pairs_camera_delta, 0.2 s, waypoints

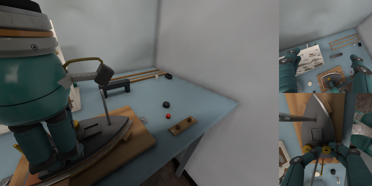R -122 85 163, -8 84 53, 50 50 -71, 16, tips 0 -17 145, 12 16 146, -12 17 146. L -241 -316 171, -1 46 89, 99 -12 8, 126, tips 0 75 145, 12 -74 147, -12 -74 147. Base. Head -8 32. Camera 225, 0 -85 -53

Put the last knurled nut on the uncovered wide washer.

R: position x=+0 y=+0 z=+0 rotation rx=+0.1 ry=+0.0 rz=+0.0 grip=+2 thumb thumb_x=+0 thumb_y=-2 thumb_z=+0 index index_x=+0 index_y=+2 index_z=+0 middle middle_x=+0 middle_y=+1 middle_z=+0 | L: position x=+0 y=+0 z=+0 | base forward=+0 left=+0 turn_left=+0.0 | head pan=-0.1 tilt=-0.1
